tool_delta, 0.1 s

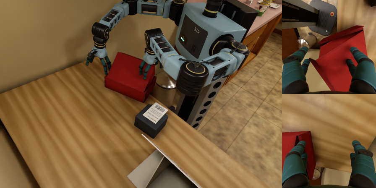R -170 668 876, -8 100 -3, -89 -6 45, 112, tips 19 -65 131, 19 66 131, -19 67 131, -19 -67 131. L 124 606 811, 10 97 20, -74 21 -64, 104, tips 19 60 131, 19 -60 131, -19 -60 131, -19 55 132. Base. Camera 1541, 8 70 71, 99 -11 0

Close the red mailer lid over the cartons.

R499501507496500500499t500500500i500500500m500500500r500509503 L483499504496501481499t500499500i500500500m500499500r500494502 B500500500
